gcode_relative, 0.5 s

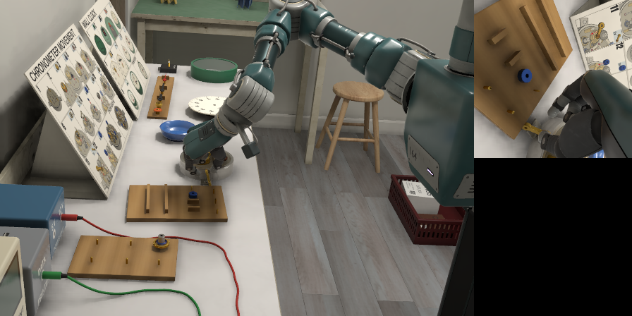R 474 -225 45, -15 -48 -86, 98 1 -18, 10, tips 14 29 124, 15 65 125, 6 44 74, -10 40 66, -21 39 59. Camera 600 920 623, -15 -89 -43, -99 13 8

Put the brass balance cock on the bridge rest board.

G91 G1 X-5.2 Y-8.5 Z-15.9
